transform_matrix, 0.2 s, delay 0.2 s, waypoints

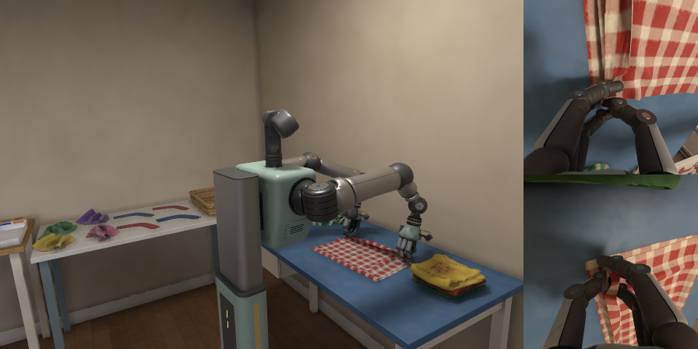R 604 -181 870, -28 0 -96, -96 1 28, 0, tips 0 -2 144, 23 -10 141, 0 14 150, -23 -4 143. L 608 162 871, -28 2 -96, -96 4 28, 0, tips 0 -3 141, 23 8 141, 0 -14 149, -23 7 141. Base. Camera -630 -1044 1559, 51 84 -21, 85 -53 -5
right matrix: -0.014 -0.960 -0.279 0.604 -1.000 0.015 -0.001 -0.181 0.005 0.279 -0.960 0.870; gripper: 0.000; thumb: 0.000 -0.002 0.144; index: 0.023 -0.010 0.141; middle: 0.000 0.014 0.150; ring: -0.023 -0.004 0.143
left matrix: -0.042 -0.960 -0.278 0.608 -0.999 0.039 0.017 0.162 -0.005 0.278 -0.960 0.871; gripper: 0.000; thumb: 0.000 -0.003 0.141; index: 0.023 0.008 0.141; middle: 0.000 -0.014 0.149; ring: -0.023 0.007 0.141
base: 0.000 0.000 0.000

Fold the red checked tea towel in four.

right matrix: -0.018 -0.941 -0.339 0.603 -1.000 0.020 -0.002 -0.184 0.008 0.339 -0.941 0.870; thumb: 0.000 0.019 0.130; index: 0.023 -0.011 0.140; middle: 0.000 -0.010 0.140; ring: -0.023 -0.009 0.141
left matrix: 0.197 -0.919 -0.342 0.605 -0.977 -0.215 0.015 0.163 -0.087 0.331 -0.940 0.869; thumb: 0.000 -0.016 0.132; index: 0.023 0.007 0.141; middle: 0.000 0.008 0.140; ring: -0.023 0.006 0.142
base: 0.000 -0.001 0.000
